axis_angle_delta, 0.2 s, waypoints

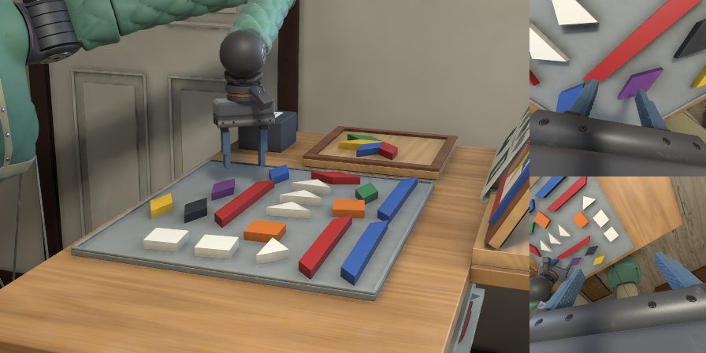R 774 -78 448, 0 0 -100, 0 -100 0, 110. L 666 254 74, 0 0 -100, -59 -81 -1, 58. Camera 1659 -901 508, -60 74 -29, 77 63 0

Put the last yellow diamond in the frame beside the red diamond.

right position: 0.0 0.0 0.0; rotation: 0.75 -0.66 -0.02 0.1
left position: -1.3 -5.4 0.0; rotation: -0.03 0.04 -1.00 1.5
